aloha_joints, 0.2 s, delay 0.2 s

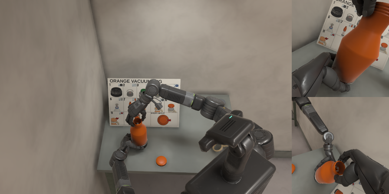R joints 67 18 -54 65 81 -75 -41, 572 -50 205, 0 -1 -100, 25 97 -1, 43, tips 14 19 124, 24 76 125, 6 76 125, -10 40 65, -22 39 59. L joints 41 9 -47 46 97 -34 -7, 572 -38 24, -16 -79 -59, -98 20 0, 85, tips 15 2 125, 24 -98 126, 6 -97 126, -10 -43 56, -22 -42 51. Torso joints 374. Base. Camera -180 473 1418, 53 -41 -74, -65 -76 -4
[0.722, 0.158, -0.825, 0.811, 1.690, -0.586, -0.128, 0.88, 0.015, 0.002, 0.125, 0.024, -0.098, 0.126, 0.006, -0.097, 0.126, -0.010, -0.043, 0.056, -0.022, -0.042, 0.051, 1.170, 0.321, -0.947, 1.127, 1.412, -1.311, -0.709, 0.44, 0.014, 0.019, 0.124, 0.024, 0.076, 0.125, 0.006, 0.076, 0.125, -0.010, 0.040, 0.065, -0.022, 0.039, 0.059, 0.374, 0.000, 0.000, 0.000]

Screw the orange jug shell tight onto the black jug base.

[0.724, 0.157, -0.826, 0.807, 1.690, -0.587, -0.125, 0.73, 0.017, -0.029, 0.124, 0.023, -0.085, 0.127, 0.006, -0.080, 0.125, -0.010, -0.043, 0.056, -0.021, -0.042, 0.051, 1.117, 0.406, -1.043, 1.493, 0.876, -1.239, 0.375, 0.26, 0.018, 0.039, 0.120, 0.023, 0.064, 0.123, 0.006, 0.065, 0.122, -0.010, 0.040, 0.061, -0.021, 0.040, 0.056, 0.374, 0.000, 0.000, 0.000]
